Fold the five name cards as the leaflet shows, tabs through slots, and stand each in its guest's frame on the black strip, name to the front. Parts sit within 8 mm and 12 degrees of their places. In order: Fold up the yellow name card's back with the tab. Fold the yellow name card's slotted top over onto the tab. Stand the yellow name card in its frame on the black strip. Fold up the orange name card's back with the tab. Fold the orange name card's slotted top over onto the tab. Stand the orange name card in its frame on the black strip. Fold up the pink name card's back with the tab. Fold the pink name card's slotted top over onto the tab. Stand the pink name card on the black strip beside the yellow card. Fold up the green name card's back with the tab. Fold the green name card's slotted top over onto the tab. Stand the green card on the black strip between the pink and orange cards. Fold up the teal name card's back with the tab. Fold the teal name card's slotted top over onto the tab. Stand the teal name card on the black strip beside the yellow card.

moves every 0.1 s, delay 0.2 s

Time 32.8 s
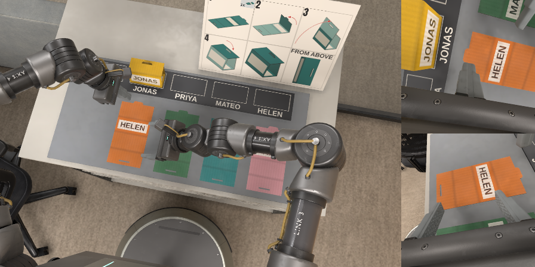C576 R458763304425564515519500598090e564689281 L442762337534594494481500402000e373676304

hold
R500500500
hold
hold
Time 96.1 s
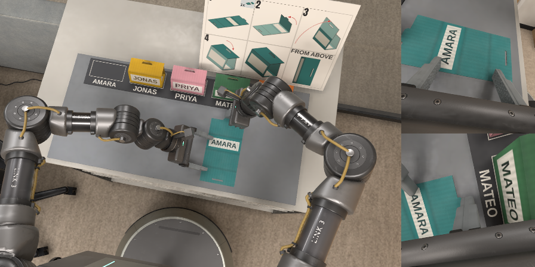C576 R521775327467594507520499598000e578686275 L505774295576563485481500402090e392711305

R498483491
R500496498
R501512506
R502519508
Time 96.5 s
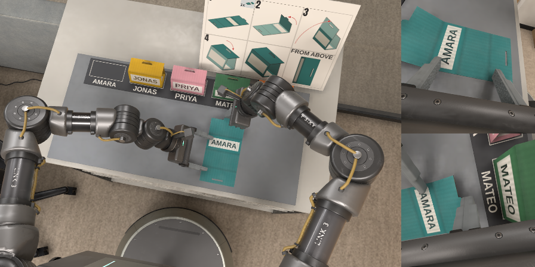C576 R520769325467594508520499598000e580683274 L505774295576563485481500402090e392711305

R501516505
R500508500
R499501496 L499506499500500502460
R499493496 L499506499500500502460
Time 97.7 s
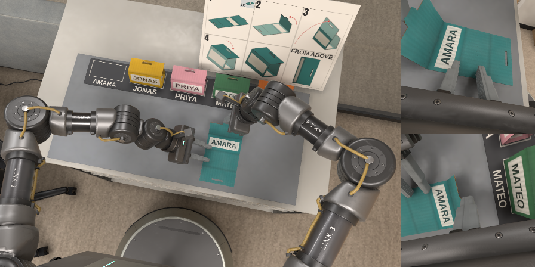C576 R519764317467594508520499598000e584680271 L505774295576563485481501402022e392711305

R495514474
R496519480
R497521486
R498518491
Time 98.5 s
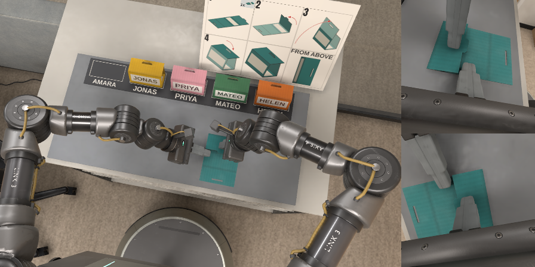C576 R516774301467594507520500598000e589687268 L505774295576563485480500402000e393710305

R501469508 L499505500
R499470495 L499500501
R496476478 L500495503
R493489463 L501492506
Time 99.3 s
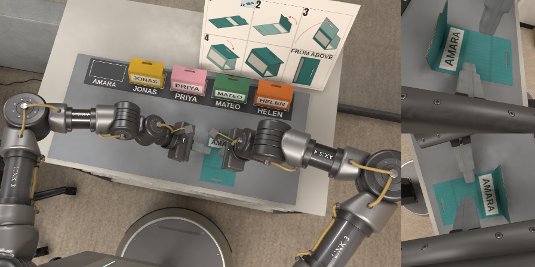C576 R514760290467594507520499598000e592678265 L505772297575564485480500402000e393708306

R494508469 L500498510
R497504483 L500499506
hold
hold
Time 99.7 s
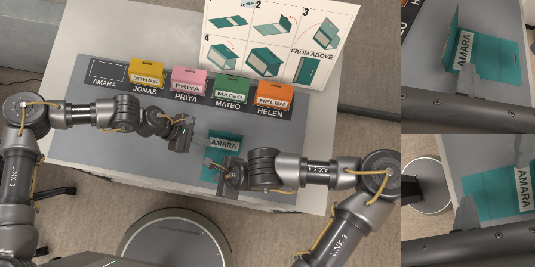C576 R510764273467594507520499598000e592680266 L505771303575564485480500402000e394706306

hold
R499507497 L501502500
R498515494 L503505500
R498521492 L504508501
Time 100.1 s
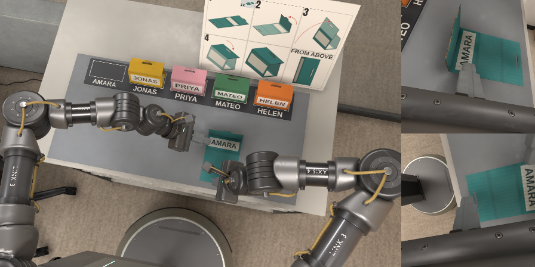C576 R510764271467594507520500598000e591681266 L505771304575564485480500402000e394706306

R498522493 L503509501
R499519495 L501509501
R500515498 L500508500
R500509501 L499506500
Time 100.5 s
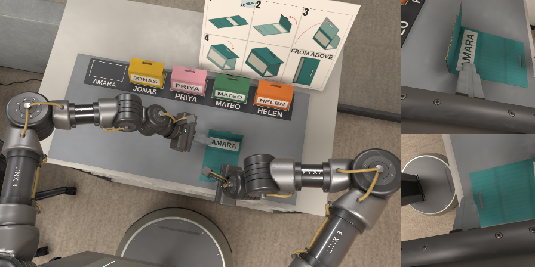C576 R509772269466594507520500598000e591688267 L507773304575564485480500402000e396708306

R500505502
R501502505
R501501506
R501499506
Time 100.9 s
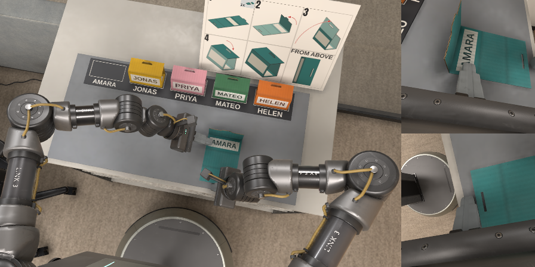C576 R509776268467594507520500598000e591692267 L507774304576563485480500402000e396709306

R501497505
R501492503 L499506500
R501488504
R501483506
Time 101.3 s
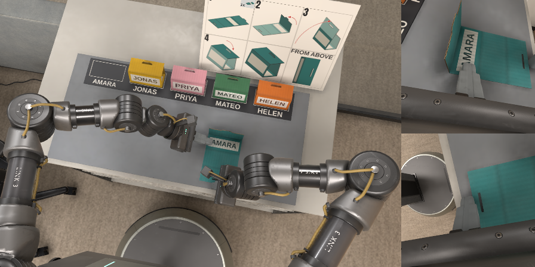C576 R509775270466594506520500598000e591691267 L507774304576563485480500402000e395709306

R501479508
R502475512e500474499
R502477513
R500498502
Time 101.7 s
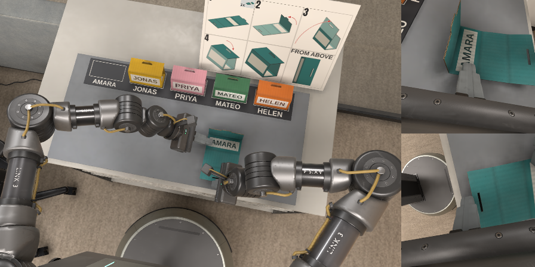C576 R510769271467594506520500598000e591686266 L507774304576563485480500402000e396709306

R498523489
R497533487
R499527494
R500516500
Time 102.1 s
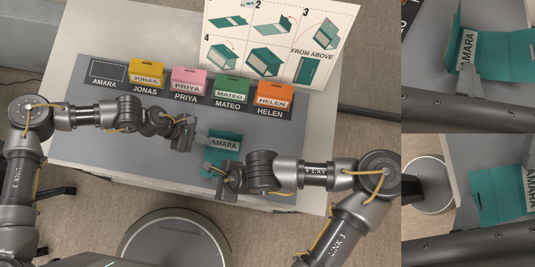C576 R510768271467594507520500598000e591684266 L507774304576563485480500402000e396709306

R501504504
R502488507
R502477509
R503470515
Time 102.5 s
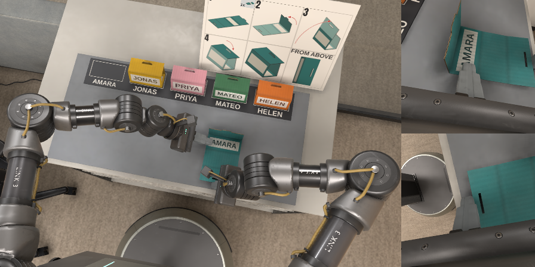C576 R509775270466594507520500598000e591691267 L507774304576563485480500402000e396709306

R504467520e502468497
R505469527e502470496
R507471532
R508477538
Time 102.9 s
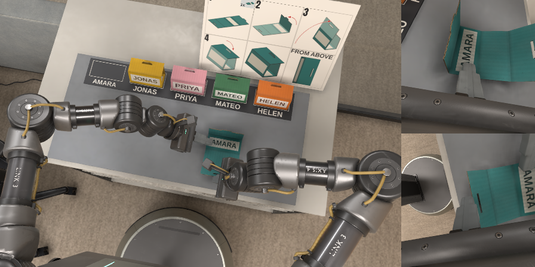C576 R510764274467594507519500598000e592681266 L507774304576563485480500402000e396709306

R509484542
R509491542
R508496539
R507500536
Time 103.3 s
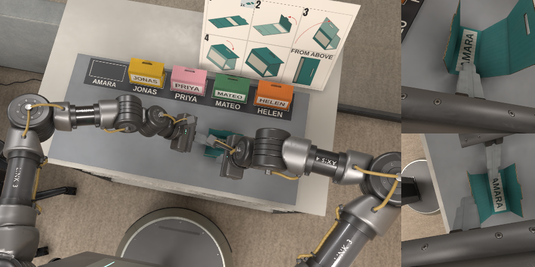C576 R513754289466594507520500598000e592674265 L507774304576563485480500402000e396709306

R507503534
R507506531e491501507
R506508526e490500507
R504506516e495501504
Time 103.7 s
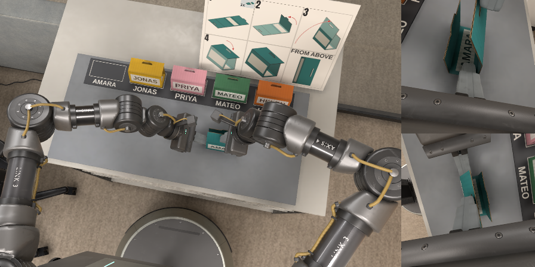C576 R516754304466594506520500598000e590674267 L507774304576563485480500402000e396709306

hold
R500501501
R500501500
hold
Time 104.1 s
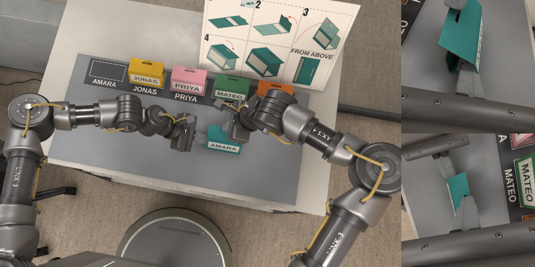C576 R517756311466594507520500598000e587674269 L507774304576563485481500402000e395709306

hold
hold
R500501501
hold
hold
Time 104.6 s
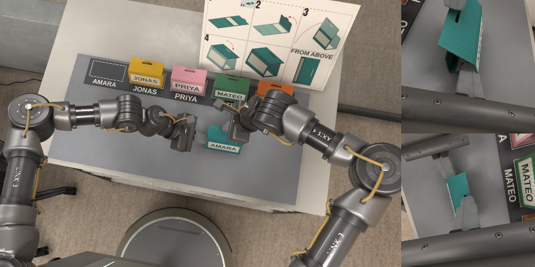C576 R517756310467594507520500598000e587674269 L507774304576563485481500402000e395709306

hold
R501505504
R501508508
R502511510
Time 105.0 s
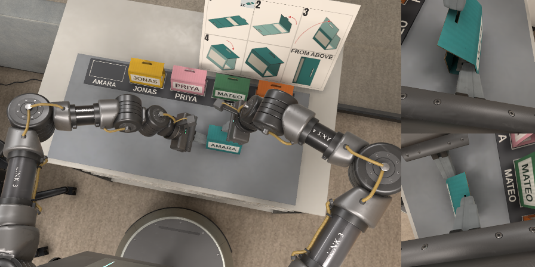C576 R517756311467594507520500598000e587674269 L507774304576563485481500402000e395709306

R502511509
R502508504 L499507499503496501500
R500505500 L499506499507492500500
R500505499 L499506499506493500500
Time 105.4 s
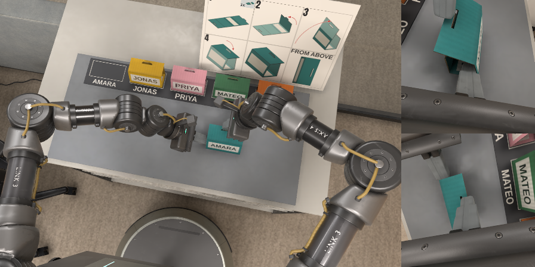C576 R518760314466594507520500598000e586677270 L507774304576563485481500402000e395709306

R500506500
R500507501
R500507501
R500506501
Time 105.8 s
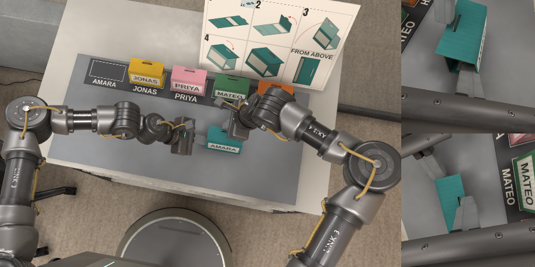C576 R518762314467594507520500598000e586678270 L507774304578563496488507401000e393711305

R500504501 L499507499499501502500
R500495501 L499507499495506503500
R500486501 L499507499492510504500
R500486501 L499506500493508503500
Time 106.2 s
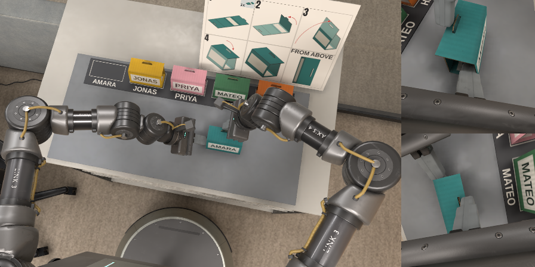C576 R518762314466594507520500598000e586678270 L507774304578563495488507401000e394711305

hold
hold
hold
hold
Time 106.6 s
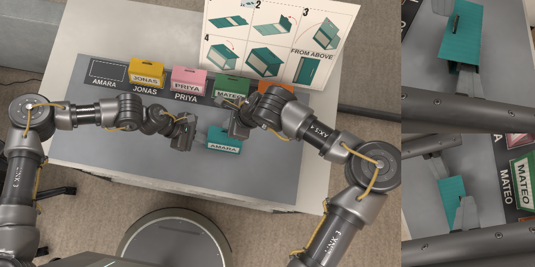C576 R518758314467594507520500598000e586676270 L507774304576563483479499402000e396709306

hold
R505496501500499500500 L498501500501498502500
R511493501 L494495501501497501500
R519493498 L485487503501498501500
R526496494 L478479505
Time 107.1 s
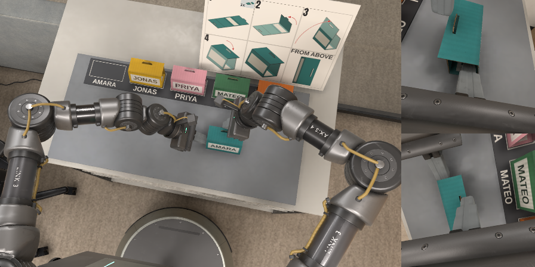C576 R518758314466594507519500598000e586676270 L507774304575564484479499402000e396709306

R533497490 L484473507
R538494488500500503540 L495470508500500501500
R541474486503500517540 L503472508501500503500
R543451483506500532540 L507476507501500504540
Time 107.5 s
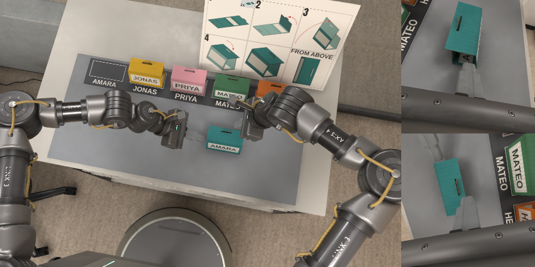C576 R528756312466594507519500598000e593674264 L500767306575564486481500402000e389703306

R539438483508500541540 L514485502501500505540
R532440485508500540540 L522493497501500507540
R518461492506500526540 L531499494502501509540
R506484498502500512540 L537500495502500510540
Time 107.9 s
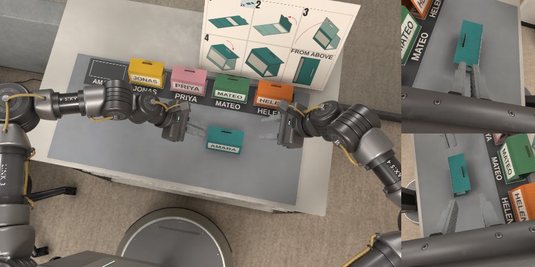C576 R545739306435575512519500598044e614678239 L503757309572568487482500402017e392695308

R499498501500499503537 L535500495502500508527
R499500501 L526500496502500506500e539486498
L514500497501500504500
L504499499
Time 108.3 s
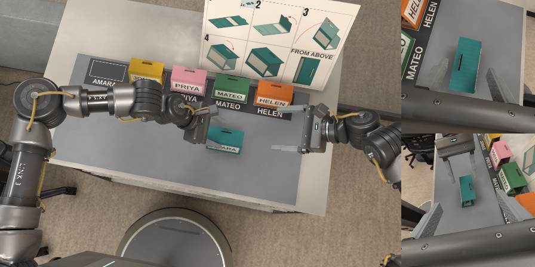C576 R550730304420557515519500598102e620682229 L516757307563577488481500402073e412689309

hold
hold
hold
L500506500
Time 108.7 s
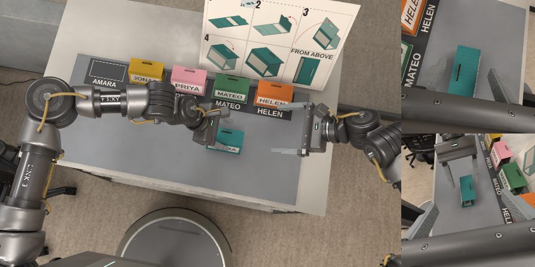C576 R550729304420558515519500598110e620682229 L520757306560579488481500402073e418686308

L500513500
L499517500
L499516500
L500510500
